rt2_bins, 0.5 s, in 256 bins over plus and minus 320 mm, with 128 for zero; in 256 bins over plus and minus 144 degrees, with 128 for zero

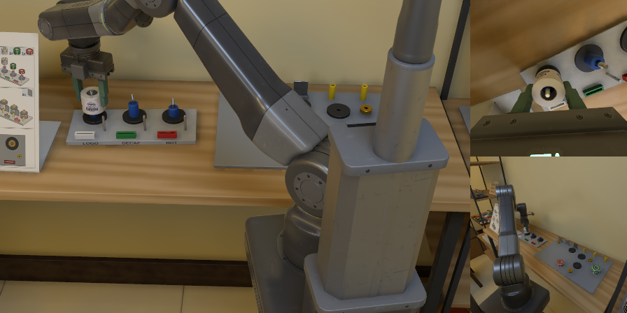R 577 432 72, 0 0 -100, -46 -89 0, 53. Base. Camera -807 298 975, 77 -12 -62, -14 -99 1

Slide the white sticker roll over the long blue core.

0 128 128 121 128 128 128 156 128 128 128
